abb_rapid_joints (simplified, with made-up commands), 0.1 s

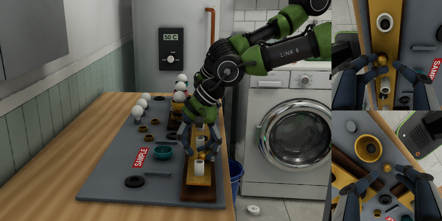R joints -23 -12 80 -43 -56 -97, 381 -162 63, 0 0 -100, -79 62 0, 36, tips 0 -27 145, 12 26 147, -12 26 146. L joints -10 -16 86 -7 -30 -169, 392 172 76, 1 0 -100, 100 -7 1, 20, tips 0 21 144, 12 -29 147, -12 -2 138. Torso joints 840. Base. Camera 373 971 470, 12 -94 -33, -99 -13 -1
T_ROB_R: MoveAbsJ [-23.1,-11.6,80.1,-43.4,-55.5,-97.5], v10, fine, tool0;
T_ROB_R: g_MoveTo 35.8;
T_ROB_R: Set_thumb [0.0,-27.0,145.4];
T_ROB_R: Set_index [11.5,25.8,146.7];
T_ROB_R: Set_middle [-11.5,26.1,146.5];
T_ROB_L: MoveAbsJ [-9.9,-15.9,85.9,-7.1,-29.8,-169.5], v10, fine, tool0;
T_ROB_L: g_MoveTo 19.8;
T_ROB_L: Set_thumb [0.0,21.3,144.1];
T_ROB_L: Set_index [11.5,-29.1,146.8];
T_ROB_L: Set_middle [-11.5,-2.0,137.7];
Set_torso [840.2];
Set_base [0.0,0.0,0.0];

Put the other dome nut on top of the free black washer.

T_ROB_R: MoveAbsJ [-23.3,-11.7,80.2,-43.5,-55.6,-97.2], v10, fine, tool0;
T_ROB_R: g_MoveTo 35.9;
T_ROB_R: Set_thumb [0.0,-27.0,145.3];
T_ROB_R: Set_index [11.5,25.9,146.6];
T_ROB_R: Set_middle [-11.5,26.2,146.4];
T_ROB_L: MoveAbsJ [-9.6,-16.5,86.0,-6.8,-29.7,-170.1], v40, fine, tool0;
T_ROB_L: g_MoveTo 40.8;
T_ROB_L: Set_thumb [0.0,24.8,145.6];
T_ROB_L: Set_index [11.5,-25.1,146.8];
T_ROB_L: Set_middle [-11.5,-43.0,146.7];
